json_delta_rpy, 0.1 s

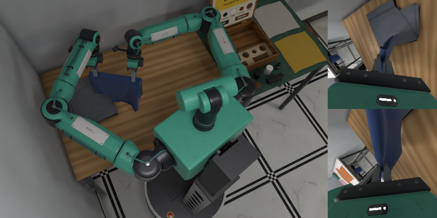R 492 14 307, -31 31 -90, 63 -64 -44, 8. L 630 142 309, -20 18 -96, 67 -69 -27, 11. Base. Camera -145 383 1559, 30 -28 -91, -63 -78 3

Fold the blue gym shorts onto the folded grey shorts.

{"right": {"position": {"x": 6.8, "y": 16.4, "z": 0.5}, "rotation": {"roll": 1.5, "pitch": 0.7, "yaw": -2.9}, "grip": 0.05}, "left": {"position": {"x": 13.4, "y": 9.3, "z": 0.2}, "rotation": {"roll": 0.5, "pitch": 0.4, "yaw": -3.0}, "grip": 0.06}}
